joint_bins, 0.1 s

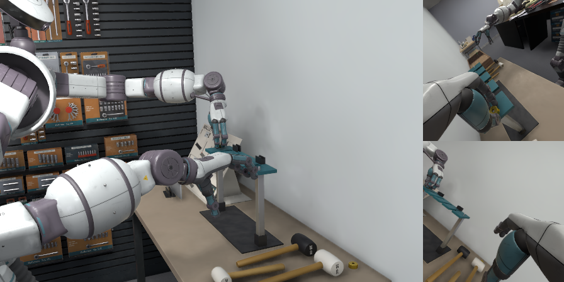R joints -16 57 29 130 52 -28 12, 563 -422 302, 55 15 -82, 79 21 57, 119, tips 21 -14 152, 30 130 154, 6 130 155. L joints 96 41 -77 76 114 -77 -70, 769 179 293, 1 0 -100, 17 99 1, 17, tips 22 -39 153, 30 -77 155, 6 -75 153. Torso joints 512. Base. Camera 114 -1455 693, 35 91 -22, 93 -37 -4

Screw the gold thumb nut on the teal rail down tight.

128 128 128 128 128 128 128 255 128 128 128 128 128 128 128 128 128 130 117 126 114 128 104 94 5 127 130 129 128 126 128 128 127 128 128 128 128 128
